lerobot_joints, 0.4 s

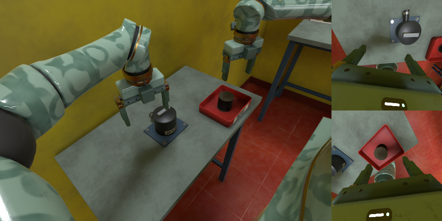R joints 126 73 -109 117 -117 111 -150, 428 -360 161, -1 1 -100, -40 -91 0, 85. L joints 118 7 -102 82 -103 100 -154, 505 -14 176, 1 -1 -100, -27 -96 0, 110. Torso joints 263. Camera 183 178 551, 55 -44 -71, -69 -72 -8
{"right_j1.pos": 125.6, "right_j2.pos": 73.4, "right_j3.pos": -109.4, "right_j4.pos": 116.6, "right_j5.pos": -117.2, "right_j6.pos": 110.9, "right_j7.pos": -150.0, "right_grip.pos": 78, "left_j1.pos": 118.2, "left_j2.pos": 7.0, "left_j3.pos": -101.8, "left_j4.pos": 82.0, "left_j5.pos": -102.5, "left_j6.pos": 99.6, "left_j7.pos": -154.0, "left_grip.pos": 100, "t1.pos": 262.8}

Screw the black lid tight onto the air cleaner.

{"right_j1.pos": 125.6, "right_j2.pos": 73.4, "right_j3.pos": -109.4, "right_j4.pos": 116.6, "right_j5.pos": -117.2, "right_j6.pos": 111.0, "right_j7.pos": -150.0, "right_grip.pos": 78, "left_j1.pos": 118.3, "left_j2.pos": 7.6, "left_j3.pos": -102.0, "left_j4.pos": 82.6, "left_j5.pos": -102.4, "left_j6.pos": 99.8, "left_j7.pos": -154.1, "left_grip.pos": 100, "t1.pos": 262.8}
